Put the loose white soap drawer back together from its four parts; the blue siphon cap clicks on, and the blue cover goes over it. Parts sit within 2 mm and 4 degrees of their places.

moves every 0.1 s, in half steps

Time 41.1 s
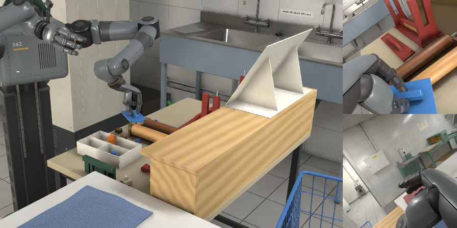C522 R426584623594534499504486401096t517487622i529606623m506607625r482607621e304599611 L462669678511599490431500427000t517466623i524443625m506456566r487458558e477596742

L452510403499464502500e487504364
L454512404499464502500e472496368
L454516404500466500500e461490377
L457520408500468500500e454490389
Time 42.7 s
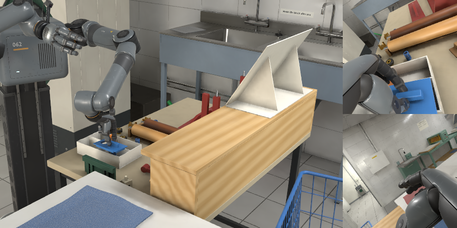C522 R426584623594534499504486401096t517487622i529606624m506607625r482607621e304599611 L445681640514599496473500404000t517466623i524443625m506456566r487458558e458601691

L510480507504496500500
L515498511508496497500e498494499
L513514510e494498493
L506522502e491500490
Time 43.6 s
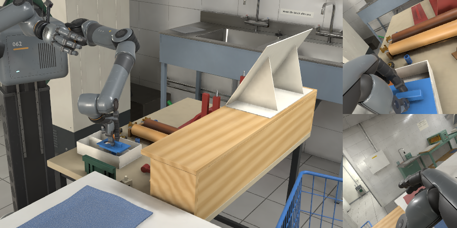C522 R426584623594534499504486401096t517487622i529606624m506607625r482607621e304599611 L447683642515599501475505403000t517466623i524443625m506456566r487458558e457600690

L498506499499500497500
L497510501500500496500
L499510502
L500508500501500498500
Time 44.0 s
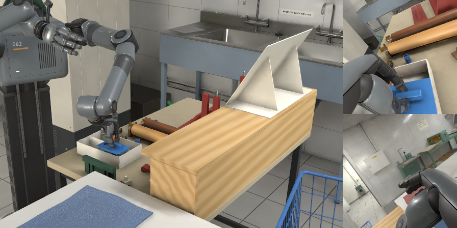C522 R426584623594534499504486401096t517487622i529606623m506607625r482607621e304599611 L447685642517598501476505403000t517466623i524443625m506456566r487458558e456601689

L500508500
L500508500
L500510500
L500510500t502495499i499506498
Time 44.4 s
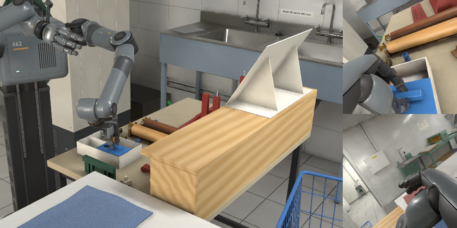C522 R426584623594534499504486401096t517487622i529606624m506607625r482607621e304599611 L447687642518598501476506403000t517466623i524443625m506456566r487458558e456602689

L500512500
L500512500
L500500500
hold
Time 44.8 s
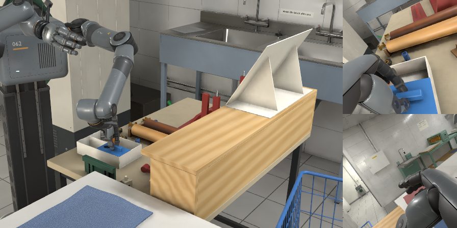C522 R426584623594534499504486401096t517487622i529606624m506607625r482607621e304599611 L447688642518598501476506403001t517466623i524443625m506456566r487458558e456603689

hold
hold
L499500502
hold
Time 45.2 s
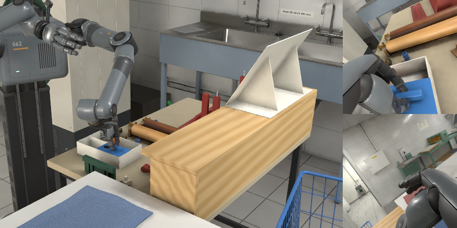C522 R426584623594534499504486401096t517487622i529606623m506607625r482607621e304599611 L447688642518598501475506403001t517466623i524443625m506456566r487458558e456603689

hold
hold
Rr501485501
Rr504457493
Rr505438466
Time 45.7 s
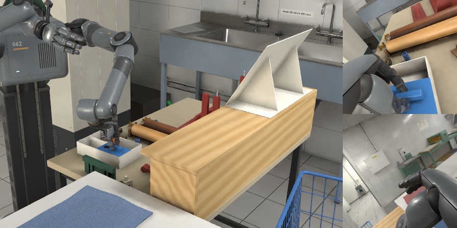C522 R426584623594534499504486401096t517487622i529606624m506607625r485578620e304599611 L447688642518598501476506403001t517466623i524443625m506456566r487458558e456603689

Rr503450449
Rr501475456
Rr500495478
Rr500499493
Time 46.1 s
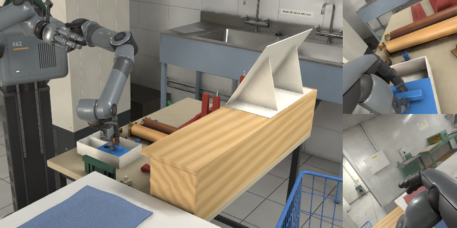C522 R426584623594534499504486401096t517487622i529606624m506607625r487540570e304599611 L447688642518598501476506403001t517466623i524443625m506456566r487458558e456603689

Rr500500496 Lt501495499i499505498
Lt501498500i500502500
Lt500501500i500499500
Li500499500
Lt500502500i500498500
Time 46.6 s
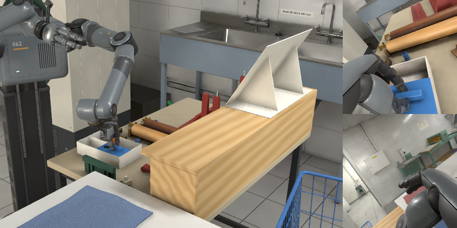C522 R426584623594534499504486401096t517487622i529606623m506607625r487540567e304599611 L447688642518598501475506403003t517468623i525441625m506456566r487458558e456603689

Lt500503500i500498500
Lt500504500i500497500
Lt500504500
Lt500504500
hold
Lt500503500i500499500
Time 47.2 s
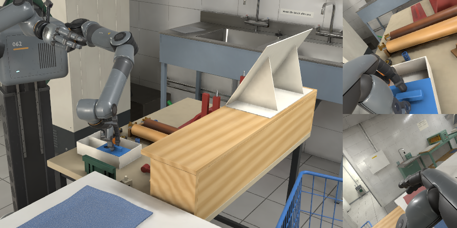C522 R426584623594534499504486401096t517487622i529606624m506607625r487540567e304599611 L447688642518598501476506403008t517471623i525438625m506456566r487458558e456603689

L502486501t500505501i500496500m500501504r500501504
L502470501i500497500m500500505r500501505
L514456513500506500500t500507500i501492500m500500506r500502506
L529450528500514500500t500510500i501488500m500500505r500501504
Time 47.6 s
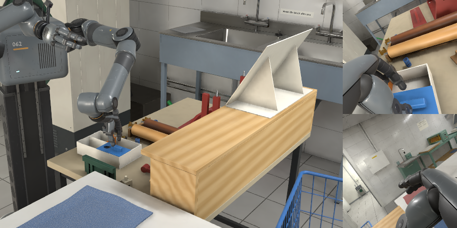C522 R426584623594534499504486401096t517487622i529606623m506607625r487540567e304599611 L449681644518598501472506404017t517478624i525432625m506456572r487459564e458599691

R502512501500504504500 L548446545500520500500t500514500i502484500r500501503
R504530500500508511500t500502501i500499501m500498500 L561446556500526500500t499512500i501486500m500500502r500500502
R507548499502514516500t500507502i499493501m500493500 L568448564500530500500t500508500
R508560497503518519500t500511502i499489501m500488500 L572452566501532498500
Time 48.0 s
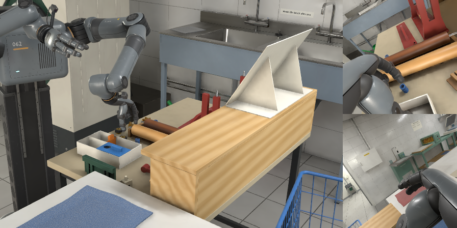C522 R427592622590542493498487401095t517491623i529601624m506603625r487540567e307599611 L463670656517598497454505412038t517491624i527417625m506456574r487460566e467587706

R509572495503520523500t500510501i499486501m500488500 L572454566501532498500
R509580493506522527500t500512500i499488500m500488500 L572454566501532498500
R509586493508524527500t500510500i499488500m500488500 L574454566501532498500
R509586493508524527500t500510500i499489500m500488500 L573458568501532498500
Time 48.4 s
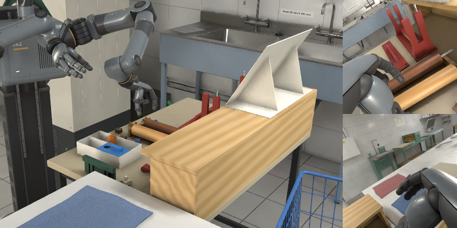C522 R428611620579559481484490402065t517505624i527585625m506587625r487540567e318600611 L479660670516598492433505426039t517492624i527416625m506456574r487460566e472578728

R511586494508524527500t500512500i499488500m500488500e555480508 L574462566501532498500e501478616
R511588494510524528500t500511500i499489500m500488500e556456511 L572464566501530498500e492486616
R510586491512524527500t500510500i500495500m500495500e558454516 L564470560500526500500
R510588491513524525500t500508500i500496500m500495500e559470519 L556476552501524498500
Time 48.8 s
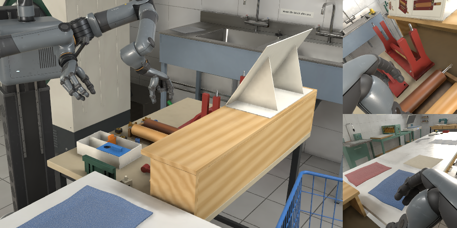C522 R430630619561575474468493406042t517517624i526574625m506576625r487540567e330594613 L493653683514598489419505441039t517492624i527416625m506456574r487460566e471576753

R511588489514524523500t500503499i500496499m500497499r500501499e560480521 L545486541501520498500
R511590489516524524500t500499500i500498500m500499500e559504521 L534498532501516498500
R512590488516524524500t500501500i500499500m500499500 L521502518
R509592489517524522500t501512498i500495499m500495499r500500499 L508502506500502500500
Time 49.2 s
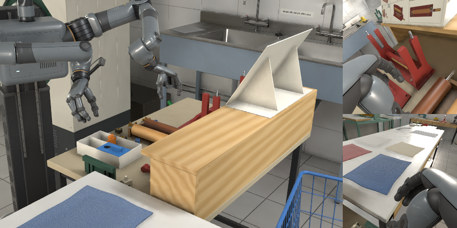C522 R432650616542587473452496412037t517519624i526572625m506574624r487541566e343594617 L500652689514598488414506450039t517492624i527416625m506456574r487460566e469578766

R509588489517522520500t500501500i500500499m500499500r500500501
R508582491516520518500t499500500i500501500 L498500499
R508574492515516515500
R505564493512514512500t500498500i500502501
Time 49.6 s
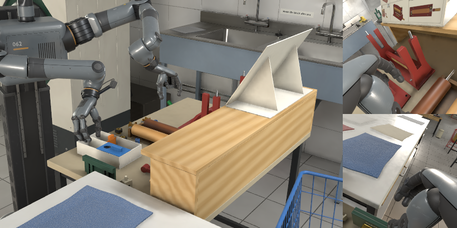C522 R433668614527594479440499420034t517522623i526572624m506573624r487541567e352604622 L500652688513598488414506450039t517492624i527416625m506456574r487460566e468578766

R504550495509510508500
R503538497507506505500
R501522498
hold
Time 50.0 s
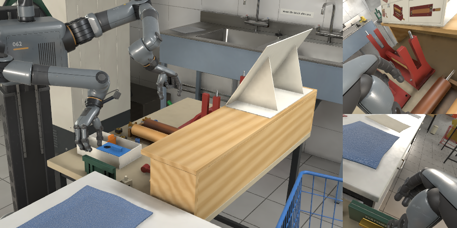C522 R433675614522596481437500422036t517521623i526573625m506573624r487541567e355609625 L500652688513598488414506450039t517492624i527416625m506456574r487460566e468578766

hold
hold
R507512494
R512526488501498498500t500502500i500497500m500498500
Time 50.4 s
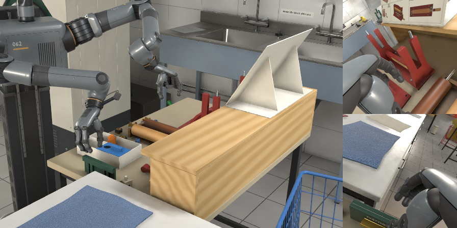C522 R434677613523596481437500422036t517521623i526573625m506573624r487541567e355609625 L500652688513598488414506450039t517492624i527416625m506456574r487460566e469578766

R514538487t500503500i500498500m500499500r500500499
R515542489501498498500t500510499i500495499m500496499r500500497
R512540492500498500500t500504500i500496500m500496500r500499500
R509534493i500497500m500498500
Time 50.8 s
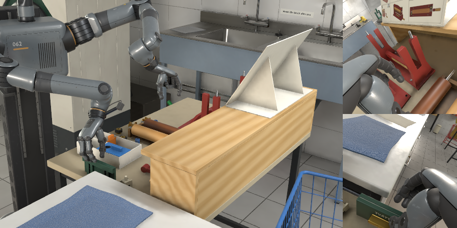C522 R437685611523596482438500421025t517527623i525568624m506569624r487540566e358613628 L500652688513598488414506450039t517492624i527416625m506456574r487460566e469578766

R507528494t501507498i500495499m500496499r500500499
R503518497t500502500i500497500m500497500r500500501
R501508498i500496500m500496500
Rt499500501m500497501r500500501
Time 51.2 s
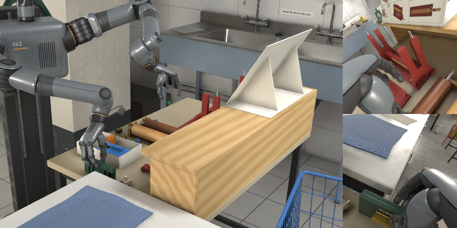C522 R438689610523596482439500421019t517529623i525564624m506565624r487540567e359615629 L500652688513598488414506450039t517492624i527416625m506456574r487460566e468578766

R500500500i500496500m500496501
Rt500502500i500496500m500496500
Rt500503500i500498500m500495500
Rm500498499
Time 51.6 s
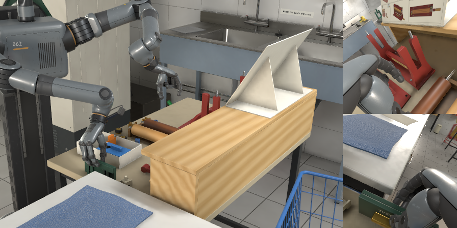C522 R438689610523596482439500421016t517530624i525562625m506562625r487540567e359615629 L500652688513598488414506450039t517492624i527416625m506456574r487460566e469578766

Rt501512497i500495498m500495498r500500498
Rt502520493i499491497m500492496r500500497
R500498500t503522492i499489496m500490495
R500484500t503522492i499488496m500488495r500500497
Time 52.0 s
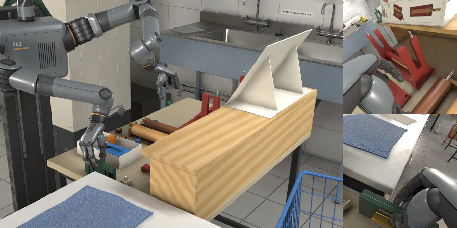C522 R438689610523596482439500421013t517532623i525561624m506561624r487540564e359615629 L500652688513598488414506450039t517492624i527416625m506456574r487460566e469578766

R499466502r500500497
R497446507501494498500e484480482
R494434513500488500500m500489495r500500497
R487430525500480500500
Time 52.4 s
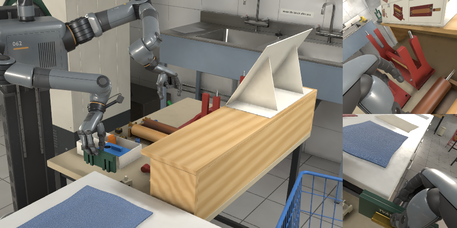C522 R437677612525596484444501417013t517532623i525561624m506561624r487540560e356611626 L500652688513598488414506450039t517492624i527416625m506456574r487460566e469578766

R483434539500472500500
R483448545500466500500r500501498
R482462547500464500500
R484474548500464500500
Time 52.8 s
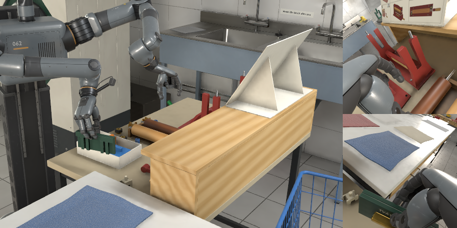C522 R434666622528595490466501406013t517532623i525561624m506561624r487541558e349603620 L500652688513598488414506450039t517492624i527416625m506456574r487460566e469578766

R484480548500464500500r500501498
R482486547499464502500
R482490547499464502500
R484494548500464500500
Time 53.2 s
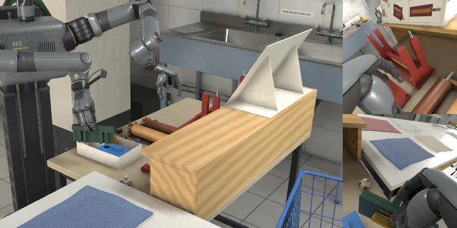C522 R430664633529596498493500400013t517532623i525561624m506561624r487542557e343599617 L500652688513598488414506450039t517492624i527416625m506456574r487460566e469578766

R484496548500464500500
R482498547502464501500
R482500547502464501500
R483502549500464500500
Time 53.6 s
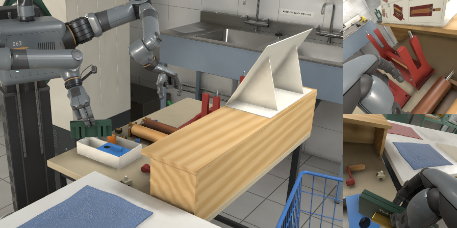C522 R427664643529596506520500402013t517532623i525561624m506561624r487542556e338597615 L500652688513598488414506450039t517492624i527416625m506456574r487460566e469578766

R483504549500464500500
R484506548500464500500
R484508548500464500500
R483508549500464500500
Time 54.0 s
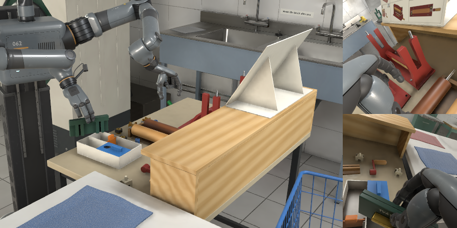C522 R423665654526596513546500411013t517532623i525561624m506561624r487542556e334597614 L500652688513598488414506450039t517492624i527416625m506456574r487460566e469578766

R483510549500464500500
R484512548500464500500
R484514548500466500500
R485514546500468500500
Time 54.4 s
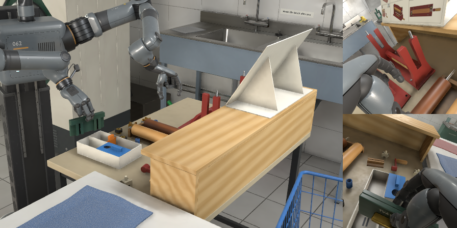C522 R420668665522596519567500426013t517532623i525561624m506561624r487542556e332597613 L500652688513598488414506450039t517492624i527416625m506456574r487460566e469578766

R487516540500470500500
R488516532500476500500
R490516528502480501500
R493518521502486501500
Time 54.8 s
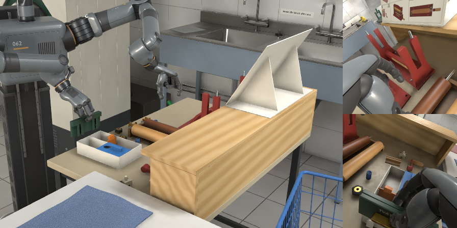C522 R417672672517596523579500439013t517532623i525561624m506561624r487542556e332598613 L500652688513598488414506450039t517492624i527416625m506456574r487460566e469578766

R496518515501490498500
R497510507
hold
hold
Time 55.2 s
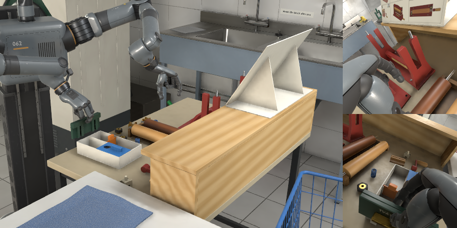C522 R417674674518595524581500442013t517532623i525561624m506561624r487542556e332600613 L500652688513598488414506450039t517492624i527416625m506456574r487460566e469578766

hold
R500500500
R500504500499498502500
R498508499
R498510499500498500500
R498510499
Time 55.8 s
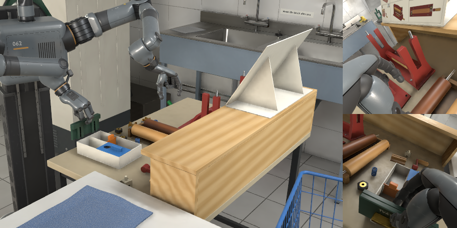C522 R417676674517596524582500443013t517532623i525561624m506561624r487542556e332600613 L500652688513598488414506450039t517492624i527416625m506456574r487460566e469578766

R498508499
R500506500
R503502499
R503500497
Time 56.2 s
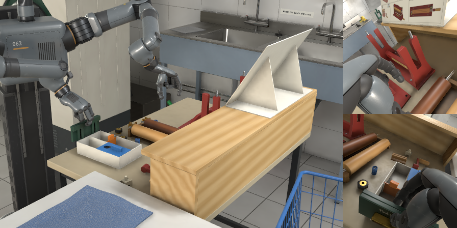C522 R417677673517596524582500443013t517532623i525561624m506561624r487542556e332601613 L500652688513598488414506450039t517492624i527416625m506456574r487460566e469578766

R506498496
R503500497
hold
R500504500
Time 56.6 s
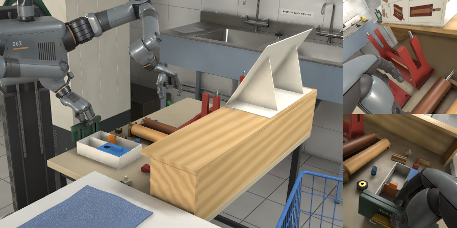C522 R418677673517596524582500443012t517532623i525561624m506561624r487542556e332601613 L500652688513598488414506450039t517492624i527416625m506456574r487460566e469578766

R500506500
R498510499
R497510501
R497510501
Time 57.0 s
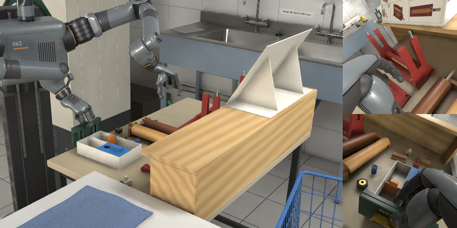C522 R417679673517596524582500443012t517532623i525561624m506561624r487542556e332602613 L500652688513598488414506450039t517492624i527416625m506456574r487460566e469578766

R499510502
R500510500
R500510500
R498512499
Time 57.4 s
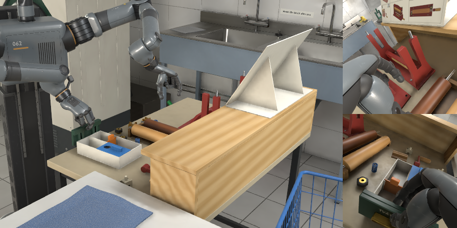C522 R417681673517596524582500443013t517532623i525561624m506561624r487542556e332604613 L500652688513598488414506450039t517492624i527416625m506456574r487460566e469578766

R497512501
R499510502
R500510500
R500510500
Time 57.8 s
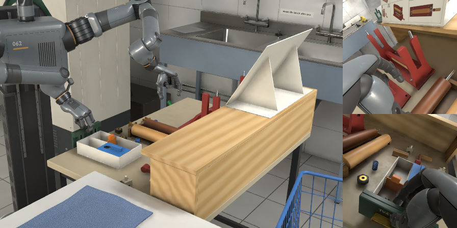C522 R417684673517596524582500443013t517532623i525561624m506561624r487542556e333606613 L500652688513598488414506450039t517492624i527416625m506456574r487460566e469578766

R500510500
R500510500
R498510499
R497510501
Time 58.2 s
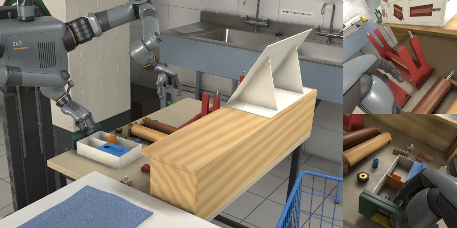C522 R417686673517596524582500443013t517532623i525561624m506561624r487542556e333607614 L500652688513598488414506450039t517492624i527416625m506456574r487460566e469578766

R499512502
R500512500
R500510500
R500510500
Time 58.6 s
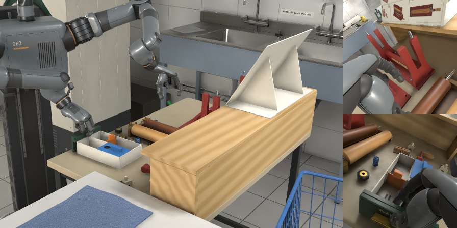C522 R417689673517596524582500443012t517532623i525561624m506561624r487542556e333609614 L500652688513598488414506450039t517492624i527416625m506456574r487460566e469578766

R500498500
R498498499t502522492m500491497r500501500
hold
hold
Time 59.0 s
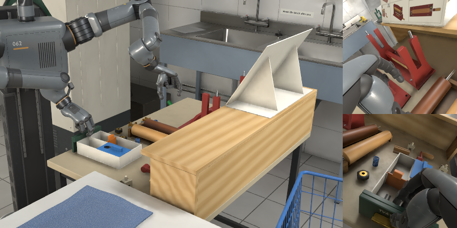C522 R417688673517596524582500443013t516532623i525561624m506561624r486543556e333608614 L500652688513598488414506450039t517492624i527416625m506456574r487460566e469578766

hold
hold
Rt502517495i499490497m500491497
Rt501507498i500496499m500497499
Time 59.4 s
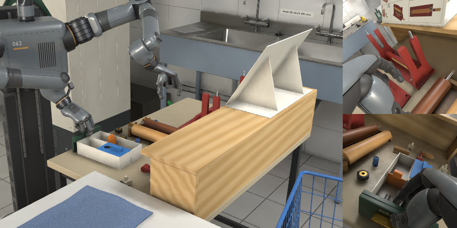C522 R417688673517596524582500443013t516532623i525561625m506561625r486543556e333608614 L500652688513598488414506450039t517492624i527416625m506456574r487460566e469578766

Rt500499500i500501500m500501500
Rt500499500
Rt500499500i500502500m500502500
Rt500499500i500502500m500503500
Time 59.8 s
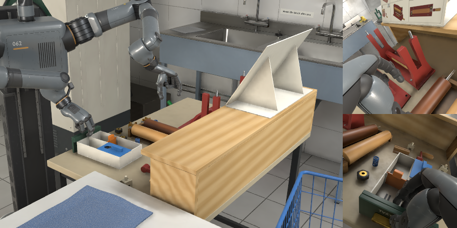C522 R417688673517596524582500443017t516529623i525563625m506563624r486543556e333608614 L500652688513598488414506450039t517492624i527416625m506456574r487460566e469578766

Rt500498500i500503500m500503500
Ri500502500m500503501
R500498500i500502500m500503500r500500501
R499484502t500497500i500504500m500504500r500498504
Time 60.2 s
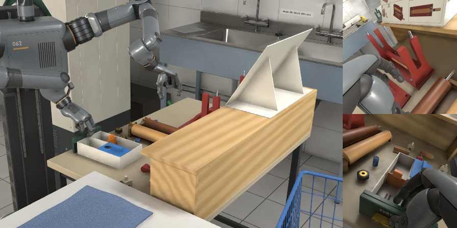C522 R417688673517596524582500443022t516528623i525566625m506566625r486543557e333608614 L500652688513598488414506450039t517492624i527416625m506456574r487460566e469578766

R499466502t500498500i500502500m500502500r500499505
R493446501t501493500i501507500m500506500r500499505
R487432501t501489500i501511500m500511500r500499505
R480420500t501484500i501516500m500515500r500499505
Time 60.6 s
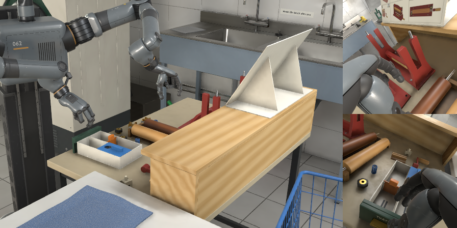C522 R415676673517596524582500443039t517520623i526575625m506575625r487541563e331601613 L500652688513598488414506450039t517492624i527416625m506456574r487460566e469578766

R473412502t500482500i502517500m500517500r500499504
R472418503t500481500i502518500m500518500
R472428503t500483501i502516500m500518500
R475450502t500484499i502517499m500518500
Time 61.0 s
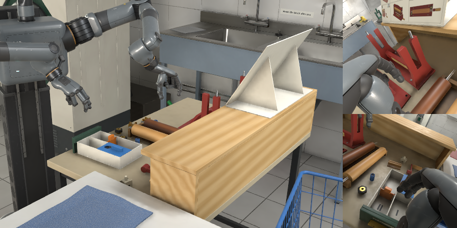C522 R409659674517596524582500443083t517497624i528597625m506597625r487540566e324590612 L500652688513598488414506450039t517492624i527416625m506456574r487460566e469578766

R480470502t500487498m500513500
R487486501i501507498
hold
Ri500501500
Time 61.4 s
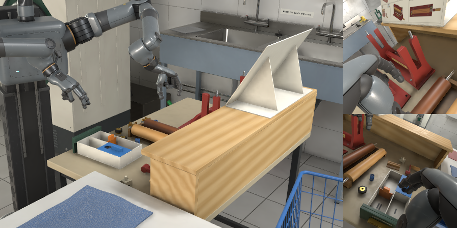C522 R407656674517596524582500443096t517487622i529606623m506607625r487540566e320587612 L500652688513598488414506450039t517492624i527416625m506456574r487460566e469578766

hold
hold
hold
R500500500
